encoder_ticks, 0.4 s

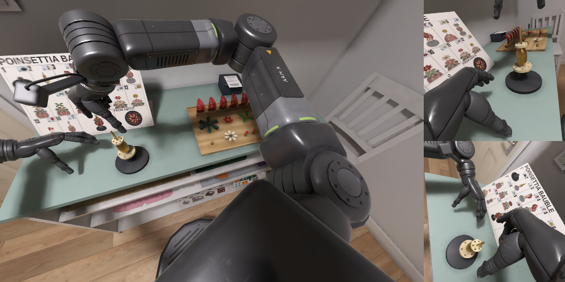R joints 111 33 -89 111 74 -73 59, 483 -35 1013, 1 0 -100, 92 40 1, 71, tips 15 -11 123, 15 105 124, 6 44 78, -10 40 66, -21 39 59. L joints 66 20 -41 51 104 -87 -48, 563 85 861, -37 -39 -84, -31 91 -29, 96, tips 15 12 123, 21 -106 124, 4 -106 125, -13 -107 122, -28 -104 102. Torso joints 230. Base. Head -43 49. Camera 100 -53 1309, 40 -44 -80, -67 -74 7
3310,2420,1038,3315,2886,1213,2721,71,15,-11,123,15,105,124,6,44,78,-10,40,66,-21,39,59,2802,2278,1578,2625,3233,1062,1499,96,15,12,123,21,-106,124,4,-106,125,-13,-107,122,-28,-104,102,230,0,0,2048,1564,2605

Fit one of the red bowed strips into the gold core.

3311,2436,1038,3326,2888,1213,2704,55,15,2,124,15,95,125,7,43,75,-10,40,66,-21,39,59,2802,2278,1578,2625,3233,1062,1499,96,15,12,123,21,-106,124,4,-106,125,-13,-107,122,-28,-104,102,230,0,0,2048,1565,2605
